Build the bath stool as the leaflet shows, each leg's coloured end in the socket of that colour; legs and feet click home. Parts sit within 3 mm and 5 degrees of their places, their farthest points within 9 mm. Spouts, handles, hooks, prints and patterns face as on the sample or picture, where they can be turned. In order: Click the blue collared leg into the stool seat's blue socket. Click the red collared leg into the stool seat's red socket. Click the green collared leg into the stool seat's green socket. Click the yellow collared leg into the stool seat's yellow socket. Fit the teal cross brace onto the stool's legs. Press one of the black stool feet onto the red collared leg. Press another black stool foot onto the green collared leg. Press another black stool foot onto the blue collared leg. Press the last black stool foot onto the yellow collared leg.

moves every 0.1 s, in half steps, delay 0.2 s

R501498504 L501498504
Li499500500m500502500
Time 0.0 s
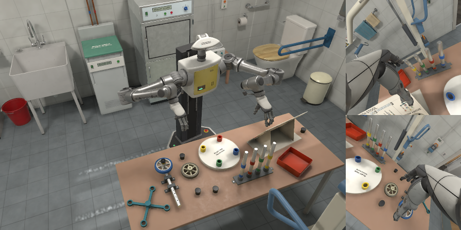C541 R498791557500600500550500413104t509490633i525612635m507613635r489613631e406766602 L623780550500600500450500587104t509510633i525388635m507387635r489387631e666759637

Li497500500m499521498r499511501
Li494500500m498547484r499545493
Li493500500m500557458r500563468
Lm501540454r501552444
Lm502516468r502523451
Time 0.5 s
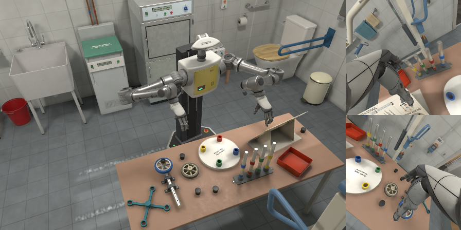C541 R498791557500600500550500413104t509490633i525612635m507613635r489613631e406766602 L623780550500600500450500587087t509510633i520388635m505425625r487420629e666759637

hold
Lm500501493r500500492
Lt500498501i499501500
L495500493t501494501i500504501m500500497
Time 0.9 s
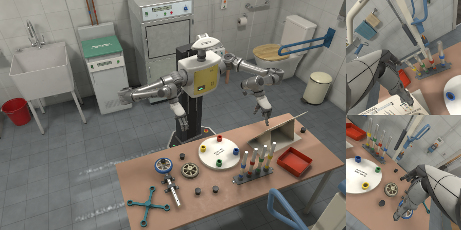C541 R498791557500600500550500413104t509490633i525612635m507613635r489613631e406766602 L623780550500600500450500587073t509510633i517389635m507453584r489457573e666759637

L486502476498500500500t502491501i500507501
L470504452498502498500t502490500i500507499
L457506432498504498500i500504499
L446506415496508499500i500503498
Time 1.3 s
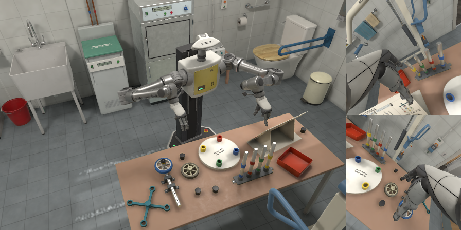C541 R498791557500600500550500413104t509490633i525612635m507613635r489613631e406766602 L621780547500600500450500587061t510504634i517399637m507453580r489457572e662759633

L443508408496510499500t501498499i500504499
L440508404496512499500t501495500i500507500
L440508402494512499500t502491500i500509500e406492442
L440508402494510499500t502490500i500511500e398490447
